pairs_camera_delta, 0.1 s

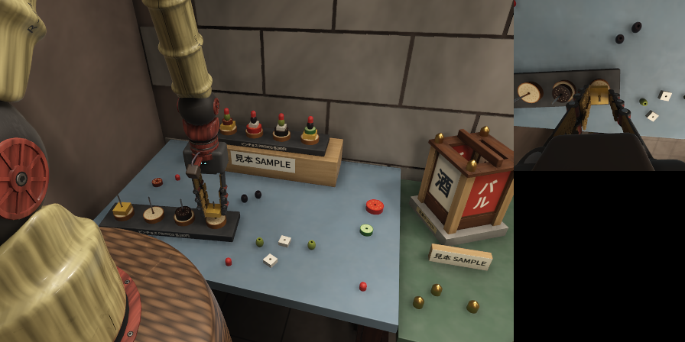R -108 89 939, 5 81 58, 98 6 -17, 35. Base. Camera 685, -5 -81 -58

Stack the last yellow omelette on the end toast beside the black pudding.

position x=+1 y=+13 z=+9 rotation rx=+0.2 ry=+0.0 rz=-0.1 grip=-6 | base forward=+0 left=+0 turn_left=+0.0
